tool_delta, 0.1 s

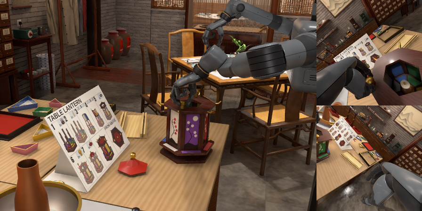R 300 310 1881, 0 100 0, -100 0 -9, 40, tips 17 19 124, 26 75 125, 6 75 125, -13 40 67. L 113 452 1323, 0 100 2, 98 0 -18, 16, tips 17 -31 123, 25 -65 125, 6 -63 123, -14 -43 56. Base. Camera 712, 1 33 94, 100 -3 0

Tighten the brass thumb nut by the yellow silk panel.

R504503500500500497501i500500500r500500500 L500500502500500500485t503472489i498519493m500511495r500500500 B500500500
